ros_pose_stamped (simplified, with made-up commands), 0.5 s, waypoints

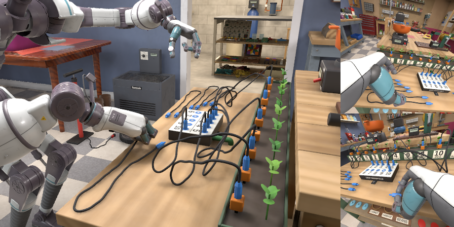R 708 -146 15, 0 64 -77, 100 1 1, 0, tips 25 41 133, 28 67 135, 8 54 83. L 692 286 192, 18 -62 -76, -96 -28 0, 50, tips 21 -9 153, 21 -106 154, 8 -54 93. Base. Camera 1084 -857 409, -35 86 -37, 93 37 0
right_pose: {position: {x: 0.7077, y: -0.1462, z: 0.0149}, orientation: {x: -0.659, y: -0.670, z: -0.244, w: 0.239}}
right_gripper: {position: 0.0000}
right_thumb: {thumb_x: 0.0247, thumb_y: 0.0409, thumb_z: 0.1329}
right_index: {index_x: 0.0277, index_y: 0.0675, index_z: 0.1355}
right_middle: {middle_x: 0.0085, middle_y: 0.0537, middle_z: 0.0827}
left_pose: {position: {x: 0.6916, y: 0.2864, z: 0.1922}, orientation: {x: 0.751, y: -0.563, z: 0.276, w: 0.207}}
left_gripper: {position: 0.0503}
left_thumb: {thumb_x: 0.0213, thumb_y: -0.0094, thumb_z: 0.1534}
left_index: {index_x: 0.0212, index_y: -0.1060, index_z: 0.1544}
left_middle: {middle_x: 0.0082, middle_y: -0.0542, middle_z: 0.0929}
base: {forward: 0.0000, left: 0.0000, turn_left: 0.000}

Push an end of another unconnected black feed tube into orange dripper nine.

right_pose: {position: {x: 0.7076, y: -0.1460, z: 0.0285}, orientation: {x: -0.659, y: -0.670, z: -0.244, w: 0.239}}
right_gripper: {position: 0.0002}
right_thumb: {thumb_x: 0.0252, thumb_y: 0.0451, thumb_z: 0.1315}
right_index: {index_x: 0.0286, index_y: 0.0634, index_z: 0.1332}
right_middle: {middle_x: 0.0085, middle_y: 0.0561, middle_z: 0.0786}
left_pose: {position: {x: 0.6918, y: 0.2864, z: 0.1920}, orientation: {x: 0.751, y: -0.563, z: 0.276, w: 0.207}}
left_gripper: {position: 0.0498}
left_thumb: {thumb_x: 0.0219, thumb_y: -0.0096, thumb_z: 0.1532}
left_index: {index_x: 0.0213, index_y: -0.1061, index_z: 0.1544}
left_middle: {middle_x: 0.0081, middle_y: -0.0537, middle_z: 0.0925}
